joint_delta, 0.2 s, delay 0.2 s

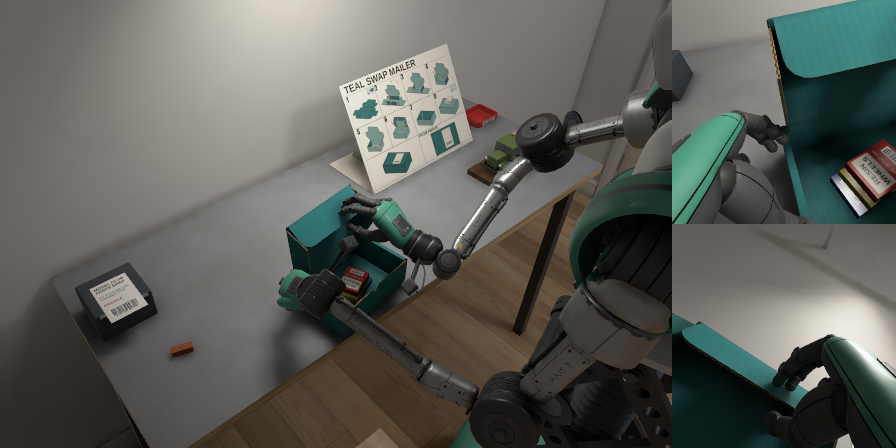R joints 60 9 -109 79 -48 -89 118, 545 63 169, 93 2 -36, 36 1 93, 27, tips 15 28 124, 23 68 125, 6 73 126, -10 40 65, -21 38 58. L joints 13 20 -1 93 45 -66 8, 523 216 82, -4 -47 -88, -100 2 3, 80, tips 16 2 124, 23 -94 125, 6 -94 125, -10 -40 66, -21 -39 59. Torso joints 343. Base. Camera 68 807 919, 43 -62 -65, -82 -57 0

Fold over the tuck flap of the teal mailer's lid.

R501501503501507504497495t500498500i500500500m500488497r500500500l500501501 L488494500496497522489485t492495500i500500500m500500500r500500500l500500500 B500500500
